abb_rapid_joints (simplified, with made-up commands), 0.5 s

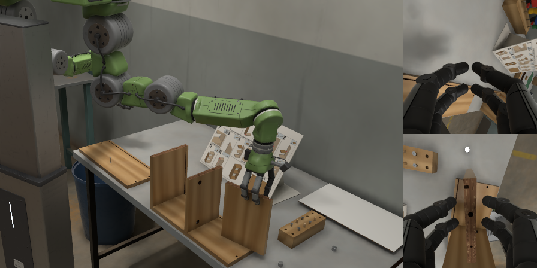R joints 81 2 78 14 38 -116 145, 155 -678 214, -1 1 -100, -99 14 1, 36, tips 18 -26 147, 18 26 147, -18 26 147, -18 -26 147. L joints 7 1 69 16 74 -102 121, 581 91 202, 12 -66 -74, 13 -73 67, 3, tips 19 10 147, 18 -9 147, -18 -9 146, -18 10 147. Torso joints 816. Base. Camera -932 -1029 909, 82 41 -41, 47 -88 5
T_ROB_R: MoveAbsJ [81.1,2.5,77.6,13.9,38.1,-115.7,145.3], v10, fine, tool0;
T_ROB_R: g_MoveTo 36.2;
T_ROB_R: Set_thumb [18.0,-26.4,146.8];
T_ROB_R: Set_index [18.4,25.8,146.7];
T_ROB_R: Set_middle [-18.4,25.7,146.6];
T_ROB_R: Set_ring [-18.4,-25.5,146.9];
T_ROB_L: MoveAbsJ [7.4,0.7,68.9,15.8,73.9,-101.9,120.6], v10, fine, tool0;
T_ROB_L: g_MoveTo 3.2;
T_ROB_L: Set_thumb [19.0,9.7,146.7];
T_ROB_L: Set_index [18.4,-9.5,146.6];
T_ROB_L: Set_middle [-18.4,-9.4,146.4];
T_ROB_L: Set_ring [-18.4,9.7,146.6];
Set_torso [816.4];
Set_base [0.0,0.0,0.0];

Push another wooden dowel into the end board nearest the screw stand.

T_ROB_R: MoveAbsJ [78.5,5.5,84.2,11.5,43.7,-129.1,143.1], v150, fine, tool0;
T_ROB_R: g_MoveTo 6.4;
T_ROB_R: Set_thumb [18.0,-9.6,142.7];
T_ROB_R: Set_index [18.4,4.8,140.8];
T_ROB_R: Set_middle [-18.4,4.8,140.7];
T_ROB_R: Set_ring [-18.4,-4.4,140.8];
T_ROB_L: MoveAbsJ [7.4,0.6,69.1,15.8,74.0,-102.0,120.8], v10, fine, tool0;
T_ROB_L: g_MoveTo 3.3;
T_ROB_L: Set_index [18.4,-8.9,146.8];
T_ROB_L: Set_middle [-18.4,-8.9,146.5];
T_ROB_L: Set_ring [-18.4,9.2,146.2];
Set_torso [815.3];
Set_base [0.0,-0.1,0.0];
